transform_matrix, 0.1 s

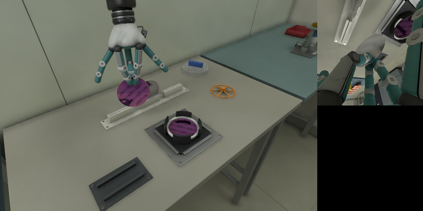R 653 229 163, -28 11 -95, -89 34 30, 0, tips 0 -8 146, 107 -35 135, 5 5 150, -7 6 148, -101 -33 138. Base. Camera 199 421 440, 67 -41 -62, -54 -84 -4
matrix: -0.352 -0.893 -0.279 0.653 -0.936 0.335 0.107 0.229 -0.002 0.299 -0.954 0.163; gripper: 0.000; thumb: 0.000 -0.008 0.146; index: 0.107 -0.035 0.135; middle: 0.005 0.005 0.150; ring: -0.007 0.006 0.148; little: -0.101 -0.033 0.138
base: 0.000 0.000 0.000

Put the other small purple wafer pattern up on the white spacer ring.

matrix: -0.472 -0.809 -0.350 0.637 -0.882 0.431 0.192 0.215 -0.005 0.399 -0.917 0.164; thumb: 0.000 -0.005 0.145; middle: 0.000 0.000 0.147; ring: -0.002 0.003 0.145; little: -0.102 -0.033 0.138
